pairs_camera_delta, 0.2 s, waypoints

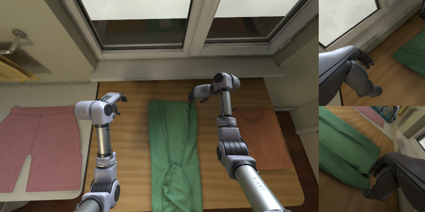R 225 -28 837, 0 36 93, -100 -6 2, 43, tips 15 18 125, 23 76 126, 5 76 125, -13 76 122, -34 77 109. L -203 4 749, 16 40 90, -26 90 -35, 59, tips 15 -10 124, 24 -84 126, 5 -84 125, -14 -84 122, -36 -84 110. Base. Camera 847, 0 -36 -93

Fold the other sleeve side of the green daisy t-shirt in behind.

R: position x=-2 y=+0 z=+7 rotation rx=+0.0 ry=+0.0 rz=+0.1 grip=-4 thumb thumb_x=+0 thumb_y=+4 thumb_z=+0 index index_x=+0 index_y=-1 index_z=+0 middle middle_x=+0 middle_y=-1 middle_z=+0 ring ring_x=+0 ring_y=-1 ring_z=+0 little little_x=+1 little_y=-3 little_z=+0 | L: position x=+0 y=+0 z=+0 rotation rx=+0.2 ry=+0.1 rz=+0.9 grip=+1 thumb thumb_x=+0 thumb_y=+0 thumb_z=+0 index index_x=+0 index_y=+1 index_z=+0 middle middle_x=+0 middle_y=+0 middle_z=+0 ring ring_x=+0 ring_y=+1 ring_z=+0 little little_x=+0 little_y=+1 little_z=+0
